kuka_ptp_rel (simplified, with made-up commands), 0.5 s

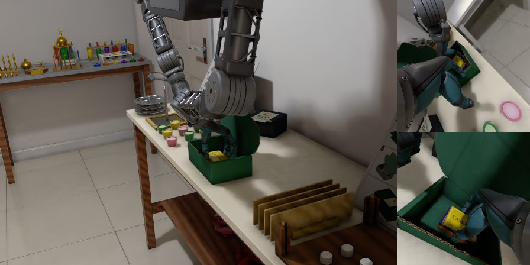R joints -17 16 -83 94 -53 -80 96, 73 29 852, 1 -3 -100, 100 -4 1, 53, tips 16 8 125, 21 75 126, 4 76 125, -12 73 122. L joints 0 78 -94 130 -34 -23 21, 42 216 927, 22 9 -97, 4 99 10, 66, tips 15 -7 125, 21 -87 125, 4 -87 126, -13 -88 122. Torso joints 593. Base. Camera -488 -1181 1427, 35 87 -35, 92 -40 -5

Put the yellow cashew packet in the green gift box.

R: PTP_REL {A1 -0.09, A2 -0.01, A3 0.03, A4 -0.13, A5 -0.10, A6 0.09, A7 0.09}
R: GRIP(38.1)
R: SET_thumb({thumb_x 0.9, thumb_y -10.9, thumb_z 1.2})
R: SET_index({index_x 0.2, index_y 6.8, index_z 1.8})
R: SET_middle({middle_x -0.2, middle_y 4.1, middle_z 0.6})
R: SET_ring({ring_x -0.1, ring_y 0.9, ring_z -0.3})
L: PTP_REL {A1 -0.02, A2 0.05, A3 -0.01, A4 0.06, A5 -0.03, A6 -0.02, A7 0.01}
